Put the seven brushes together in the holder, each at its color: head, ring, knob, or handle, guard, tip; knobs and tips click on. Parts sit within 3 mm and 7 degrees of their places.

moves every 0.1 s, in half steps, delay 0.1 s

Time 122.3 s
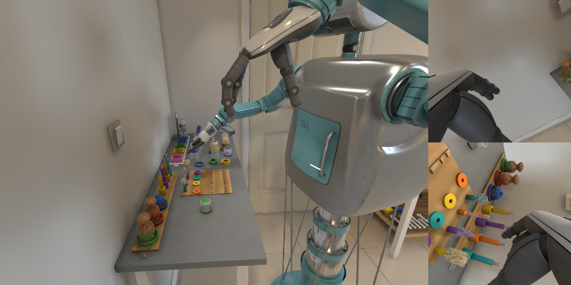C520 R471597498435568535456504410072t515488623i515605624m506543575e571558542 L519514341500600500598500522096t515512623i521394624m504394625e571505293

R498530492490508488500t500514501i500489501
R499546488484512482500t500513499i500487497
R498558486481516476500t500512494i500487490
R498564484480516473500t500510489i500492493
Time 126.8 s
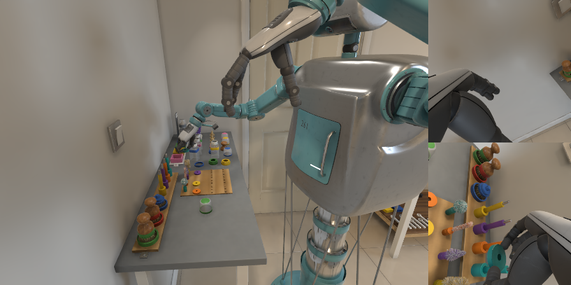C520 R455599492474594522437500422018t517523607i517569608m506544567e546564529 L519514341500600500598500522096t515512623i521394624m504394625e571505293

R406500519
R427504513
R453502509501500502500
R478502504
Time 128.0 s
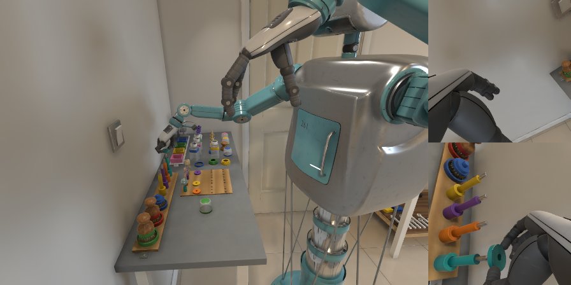C520 R433601497473594521437499422018t517523607i517569608m506544567e529561516 L519514341500600500598500522096t515512623i521394624m504394625e571505293

R500520500
R500512500
hold
hold
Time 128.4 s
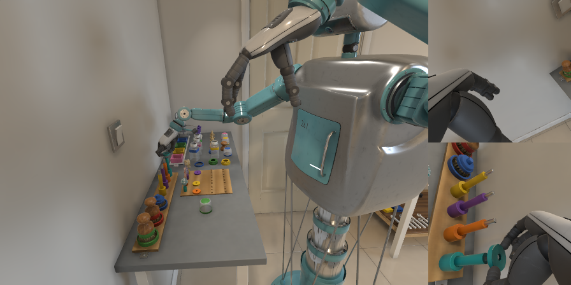C520 R433605497473594520437499422018t517523607i517569608m506544567e530562515 L519514341500600500598500522096t515512623i521394624m504394625e571505293

R500500500
hold
R500504500
R500514500
R500520500
R500520500
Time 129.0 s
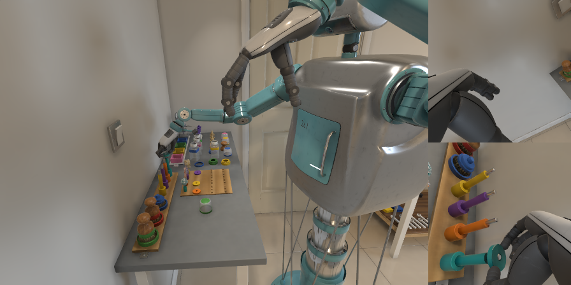C520 R433607497473594521437499422018t517523607i517569608m506544567e530563515 L519514341500600500598500522096t515512623i521394624m504394625e571505293

R500514500
hold
hold
Rt500500499i500498499m500500501
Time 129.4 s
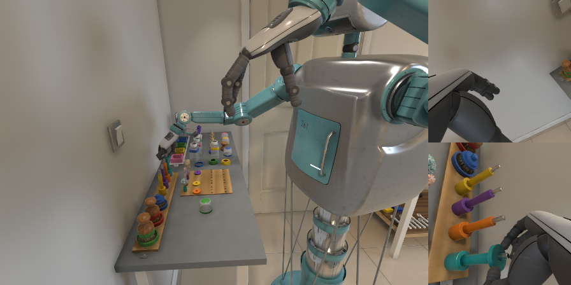C520 R433609497473594520437499422018t516523606i517569608m506544567e530564514 L519514341500600500598500522096t515512623i521394624m504394625e571505293

Rt500501500i500499500
Rt500499500i500501500m500500499
Rt500499500m500500499
Rt500497500i500502500
Rt500497500i500503500
Rt499495500i499505500
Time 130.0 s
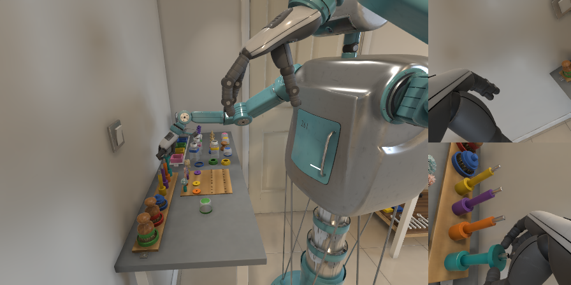C520 R433610497473594520437499422021t516521606i517571608m506544567e530564514 L519514341500600500598500522096t515512623i521394624m504394625e571505293

Rt499498500m500500503
Rt500499500m500500505
Rm500500506
hold
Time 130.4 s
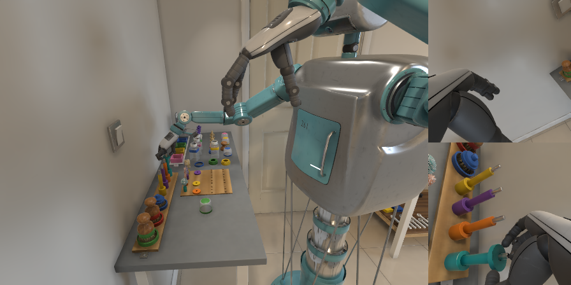C520 R433610497473594520437499422026t516518607i516575608m506544570e530564514 L519514341500600500598500522096t515512623i521394624m504394625e571505293

R500490500t499495503i499505503m500500503
R500472500t499494505i499507505
R510456491
R527450478
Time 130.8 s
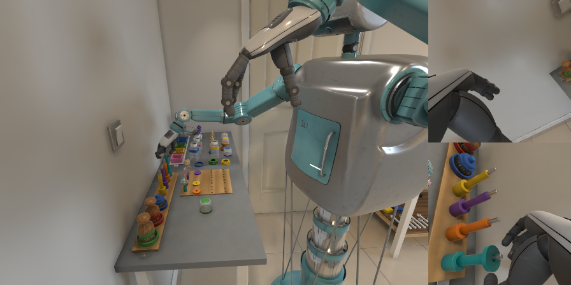C520 R433606496473594520437499422034t515514610i515581612m506544574e530563515 L518514341500600500598500522096t515512623i521394624m504394625e571505293

R545468462
R560502447t500499501
R570526438
R572532438
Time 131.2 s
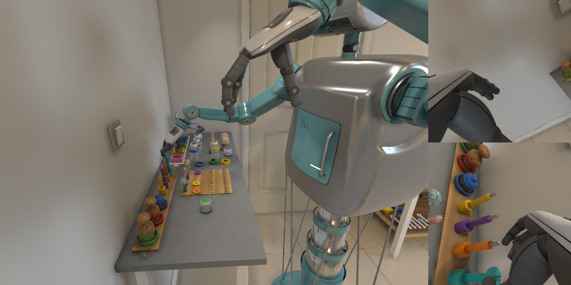C520 R444602487473594521437499422036t515512612i515582613m506544574e535565519 L519514341500600500598500522096t515512623i521394624m504394625e571505293

R572532438
R572532438
R571532436
R570536438502500499500
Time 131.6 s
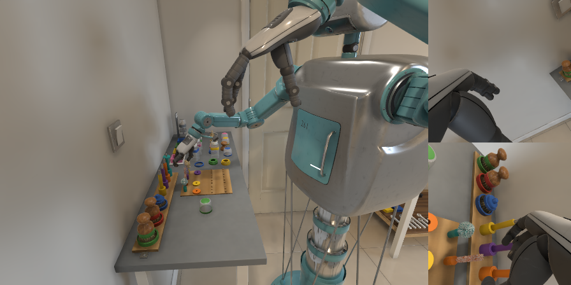C520 R459608474473594521437499422037t515511612i515582613m506544574e545571521 L519514341500600500598500522096t515512623i521394624m504394625e571505293

R563546444
R553558454
R538558466
R518548484
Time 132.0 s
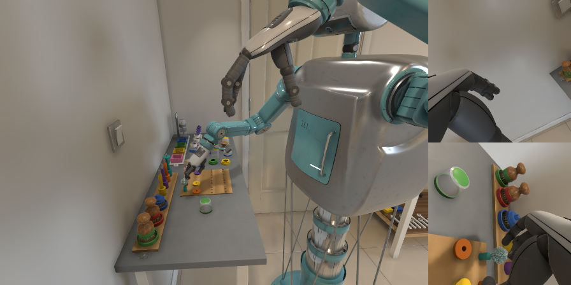C520 R471617464473594522437500422037t515511612i515582613m506544574e553578519 L519514341500600500598500522096t515512623i521394624m504394625e571505293

R505534495
hold
R500504500
hold
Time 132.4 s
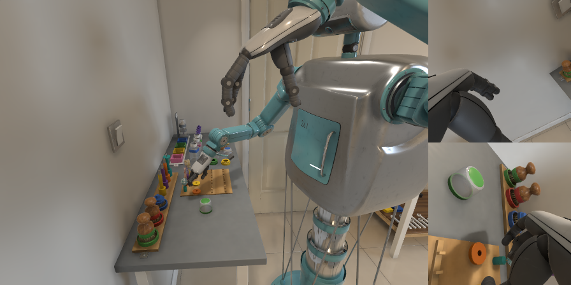C520 R473625462473594521437500422037t515511612i515582613m506544574e555580517 L519514341500600500598500522096t515512623i521394624m504394625e571505293

hold
R498520499t501505495i501495495
R494542493
R492552488499500498500t501505495i501495496
R492548486t500503498i500496499
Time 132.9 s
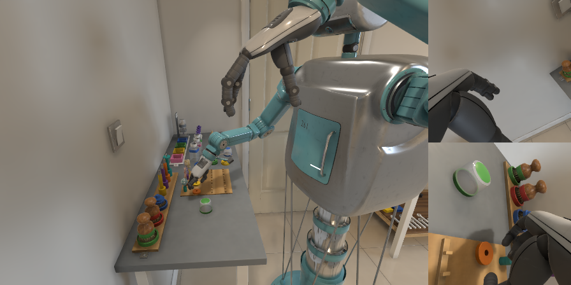C520 R472630461473594521437500422030t516516608i516578608m506544574e556581515 L519514341500600500598500522096t515512623i521394624m504394625e571505293

R493536491t500504499i500496500
R497522497t500505500i500495500
R500510500i501495500
Ri501495500
